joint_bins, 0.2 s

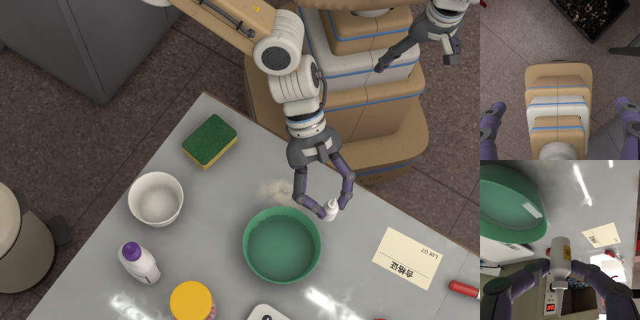R joints -42 137 47 119 -40 -18 55, 535 -258 119, 69 17 -71, -24 97 0, 19, tips 0 -18 146, 0 18 146. L joints 128 -12 -90 97 -78 30 -68, 283 -18 107, 0 0 -100, 0 -100 0, 126, tips 0 75 146, 0 -74 147. Torso joints 316. Camera 805 -480 1089, -37 9 -93, 20 98 1

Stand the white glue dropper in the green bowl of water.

135 105 120 109 138 155 84 8 128 128 128 128 128 128 128 128 128 128 128 128 128 255 128 128 128 128 128 128 128
